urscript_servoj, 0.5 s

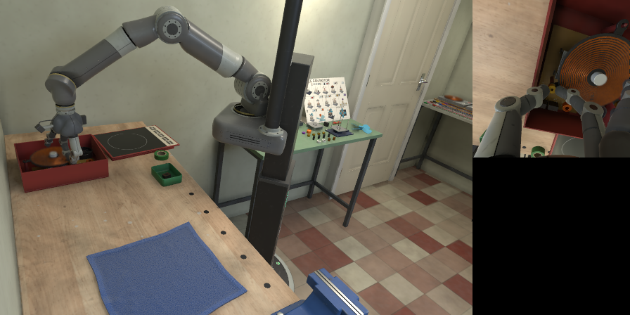R joints -39 53 -8 75 -9 62 41, 607 379 967, -1 0 -100, 88 -47 -1, 10, tips 0 -15 175, 30 126 155, 0 18 177, -30 126 155. Torso joints 861. Base. Camera -200 1317 1615, 19 -87 -46, -96 -27 12
servoj([-0.6868, 0.9216, -0.1361, 1.3069, -0.1500, 1.0841, 0.7112])
rq_move(239)
set_thumb([0.000, -0.015, 0.175])
set_index([0.030, 0.126, 0.155])
set_middle([0.000, 0.018, 0.177])
set_ring([-0.030, 0.126, 0.155])
set_torso([0.861])
set_base([0.000, 0.000, 0.0000])

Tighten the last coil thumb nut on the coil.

servoj([-0.8475, 0.9606, -0.3997, 1.3076, 0.0952, 1.1158, 1.6438])
rq_move(255)
set_thumb([0.000, -0.006, 0.171])
set_middle([0.000, 0.008, 0.174])
